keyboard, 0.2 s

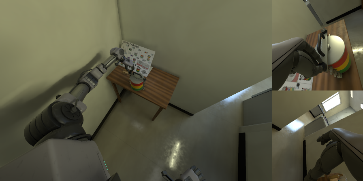R 318 728 -170, 44 88 -19, 78 -27 56, 96, tips 15 -12 123, 26 105 124, 5 106 125, -16 106 122, -40 102 103. L -62 674 608, 0 100 1, -100 0 4, 7, tips 14 -37 124, 22 -60 126, 5 -58 126, -11 -40 66, -27 -37 60. Base. Head 55 60. Camera 883, 0 87 50, 100 0 0

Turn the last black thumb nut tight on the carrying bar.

L> r6 s1 z2
